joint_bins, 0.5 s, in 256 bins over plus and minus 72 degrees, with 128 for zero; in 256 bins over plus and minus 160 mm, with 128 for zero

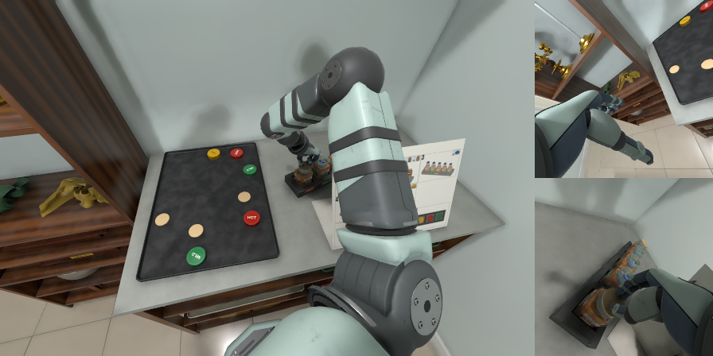R joints 134 27 4 97 62 -13 56, 436 -482 123, 0 -1 -100, -20 -98 1, 13, tips 13 28 103, 20 54 105, 5 54 104, -8 34 55. L joints 170 53 55 137 73 -17 -11, 377 232 321, 0 0 -100, -100 0 0, 81, tips 13 10 103, 18 -89 104, 3 -89 105, -11 -90 102. Torso joints 709. Base. Head -39 49. Camera 110 -44 640, 52 -42 -75, -63 -78 0

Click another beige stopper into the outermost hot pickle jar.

135 127 127 131 131 125 126 83 128 128 128 128 129 128 128 128 129 128 128 128 129 130 128 129 129 127 128 255 128 128 128 128 128 128 128 128 128 128 128 128 128 128 128 128 128 128
